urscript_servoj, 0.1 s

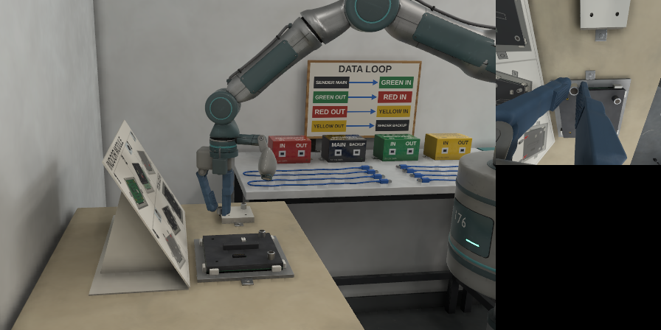R joints 15 61 71 0 48 -85, 692 -178 80, 0 0 -100, -94 33 0, 14. Torso joints 258. Base. Camera 822 932 498, -16 -95 -27, -99 16 2
servoj([0.2619, 1.0583, 1.2332, -0.0017, 0.8452, -1.4916])
rq_move(214)
set_torso([0.258])
set_base([0.000, 0.000, 0.0000])

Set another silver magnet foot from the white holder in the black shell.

servoj([0.1904, 1.0544, 1.2440, 0.0019, 0.8420, -1.9094])
rq_move(222)
set_base([0.000, 0.000, 0.0001])
